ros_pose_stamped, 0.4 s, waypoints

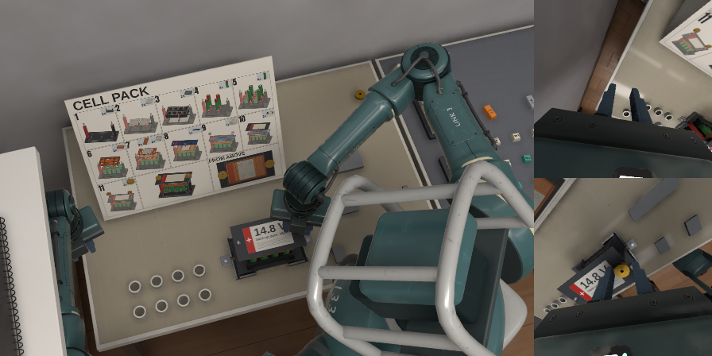R 324 -84 903, 0 1 -100, -78 -63 0, 32. L 568 273 917, -1 0 -100, -20 -98 0, 26. Base. Camera 11 309 2144, 32 -31 -90, -67 -74 2
right_pose: {position: {x: 0.3238, y: -0.0845, z: 0.9026}, orientation: {x: -0.902, y: 0.431, z: 0.004, w: 0.002}}
right_gripper: {position: 0.0319}
left_pose: {position: {x: 0.5679, y: 0.2732, z: 0.9171}, orientation: {x: -0.995, y: 0.103, z: 0.003, w: 0.001}}
left_gripper: {position: 0.0260}
base: {forward: 0.0000, left: 0.0000, turn_left: 0.000}

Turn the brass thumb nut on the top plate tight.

right_pose: {position: {x: 0.3247, y: -0.0840, z: 0.9029}, orientation: {x: -0.998, y: 0.068, z: 0.001, w: 0.003}}
left_pose: {position: {x: 0.5679, y: 0.2734, z: 0.9171}, orientation: {x: -0.995, y: 0.103, z: 0.003, w: 0.001}}
